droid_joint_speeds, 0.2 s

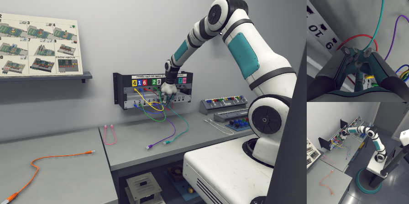R joints 3 34 88 -2 42 -98, 724 -46 1018, 28 -4 -96, -10 99 -8, 6, tips 0 -1 140, -14 4 115, 7 12 140, -6 19 142, 20 7 90. Torso joints 703. Base. Camera -144 447 1308, 87 -40 -27, -41 -91 2

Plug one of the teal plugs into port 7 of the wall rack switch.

[0.00, 0.01, -0.01, -0.02, 0.01, 0.05, 1.00, 0.000, 0.000, 0.000, 0.000, 0.000, 0.000, 0.000, 0.000, 0.000, 0.000, 0.000, 0.000, 0.000, 0.000, 0.000, 0.000, 0.000, 0.000, 0.00]
